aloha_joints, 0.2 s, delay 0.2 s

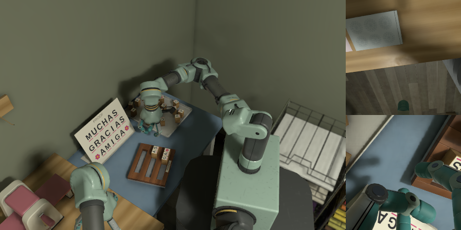R joints 87 59 -77 121 -130 122 116, 420 -285 84, 2 0 -100, 11 99 1, 35, tips 0 27 106, 21 12 147, -21 12 147. L joints 126 47 -100 111 -102 120 -67, 411 226 248, 0 0 -100, 0 -100 0, 142, tips 0 82 147, 71 -41 147, -71 -41 147. Torso joints 256. Base. Camera 119 580 1161, 16 -66 -73, -97 -23 0
[2.201, 0.812, -1.738, 1.936, -1.780, 2.092, -1.165, 1.00, 0.000, 0.082, 0.147, 0.071, -0.041, 0.147, -0.071, -0.041, 0.147, 1.516, 1.023, -1.351, 2.106, -2.264, 2.127, 2.032, 0.24, 0.000, 0.027, 0.106, 0.021, 0.012, 0.147, -0.021, 0.012, 0.147, 0.256, 0.000, 0.000, 0.000]

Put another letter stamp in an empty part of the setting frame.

[2.201, 0.812, -1.738, 1.935, -1.780, 2.092, -1.165, 1.00, 0.000, 0.082, 0.147, 0.071, -0.041, 0.147, -0.071, -0.041, 0.147, 1.523, 1.114, -1.407, 1.820, -2.270, 2.082, 1.760, 0.24, 0.000, 0.027, 0.105, 0.021, 0.012, 0.147, -0.021, 0.013, 0.147, 0.256, 0.000, 0.000, 0.000]
